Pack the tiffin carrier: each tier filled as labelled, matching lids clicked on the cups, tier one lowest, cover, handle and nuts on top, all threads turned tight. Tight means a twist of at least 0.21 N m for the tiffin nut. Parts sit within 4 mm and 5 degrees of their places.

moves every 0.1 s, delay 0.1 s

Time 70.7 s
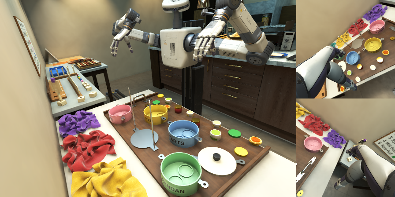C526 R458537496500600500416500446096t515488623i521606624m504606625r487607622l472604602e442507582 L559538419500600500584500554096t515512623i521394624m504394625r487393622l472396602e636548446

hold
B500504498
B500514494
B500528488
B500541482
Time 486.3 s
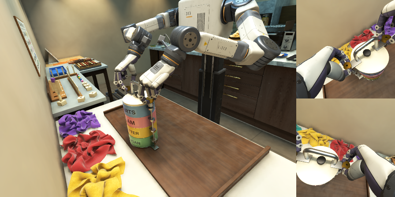C526 R473560402508598480407500462017t511533623i523561624m505569625r490543556l478542551e472511503 L497560369491598518589500545017t518467624i525434625m506436625r490457556l478458551e600535393

R496500505501500500500t499500500i501500500m499500500r501499500 L499499502t500501500i500499500m500500501
R495500505t499498500i500502500m499502500r501499500 L499499502500499500500t500502500i500498500m500498500
R496500504501500500500t499496500i500504500m499504500 L499500502500498500500t500504500i500496500m500496500
R497500503500499500500t500491500i499508500m500508500r500499502l500499501 Lt499510500i499491500m500490500r500502502l500501502
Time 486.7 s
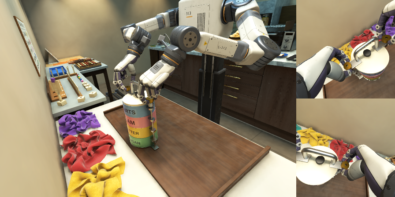C526 R472559403508598481408500462022t512530623i524564625m505570625r491542556l478542551e472511503 L497559369490598518589500545022t518470624i525432626m506435625r490457556l478458551e599535393

R498500502500498500500t502489500i499509500m501504500r500499504l501498505 L499500501500499500500t498511500m500490500r500501504l500501503
R500493501t503491501i500508501m501500500r499499508l501497505 L500494500500499500500t498508500i499497499r500502507l501502506
R501482500t503496501i500503501l501498505 L501486499t498503500i499501500m501499500l500501504
R502473507499496500500t502500501l500500503e492485509 L508476497i499502500r500500504
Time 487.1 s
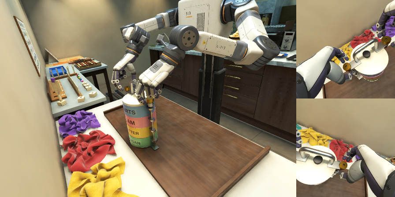C526 R472558404508598481408500460040t513519624i523574625m506574625r490540562l479540555e471511504 L497558370490598518588500547040t516480624i524425625m506424625r490459561l478460555e599535393

R502470518499491499500r500500502l500500503 L518470495501501500500m500502500r500500502l500500502
R503472531498486498500r500500502 L530468493502502501500r500500502
R503473539498482498500 L538470491503503501500r500500502
R504476542497480498500l501500501 L542474489503503501500r500500502l501500502
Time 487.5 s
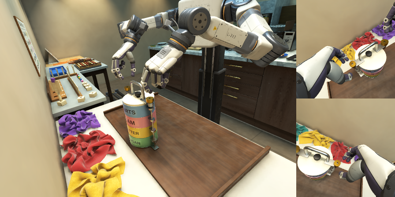C526 R472547411512597480414500449038t515520625i523573626m506573625r490540565l478539558e466506512 L505547368489597520589500546039t515480624i524426626m506426625r490459564l478460558e603532390

R504476541497480498500 L542476488503503501500r500501501
R503479535498483498500 L535480490503503501500r500501501
R502484528499487498500 L526485493503503501500
R501491516499491499500 L515491496
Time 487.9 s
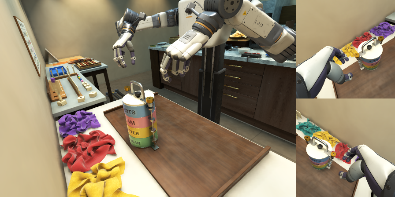C526 R474538427519596481429500429038t515520625i523573626m506573625r490540566l479539559e459504532 L520538365488596524591500542039t515480624i524426626m506426625r490460566l479460559e616529388

R500497507
hold
Ll500501500
hold
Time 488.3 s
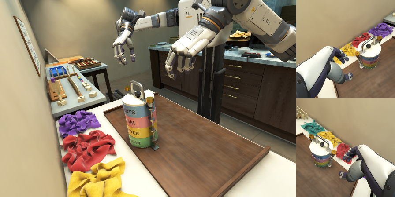C526 R474537430520596481433500425038t515520625i523573626m506573625r490540566l479539559e458503537 L522537364488596525591500541039t515480624i524426626m506426625r490460566l479460559e618528387

hold
hold
hold
hold
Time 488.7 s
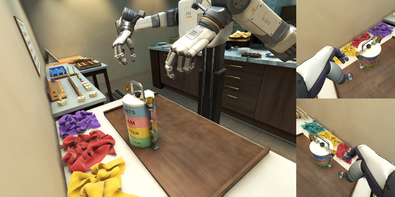C526 R474537430520596481433500425038t515520625i523573626m506573625r490540566l479539559e458503537 L522537364488596525591500541039t515480624i524426626m506426625r490460566l479461559e618528387

hold
hold
hold
hold
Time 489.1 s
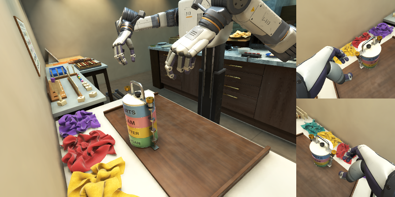C526 R474537429520596481433500425038t515520625i523573626m506573625r490540566l479539559e458503537 L522537364488596525591500541039t515480624i524426626m506426625r490460566l479461559e618528387

done
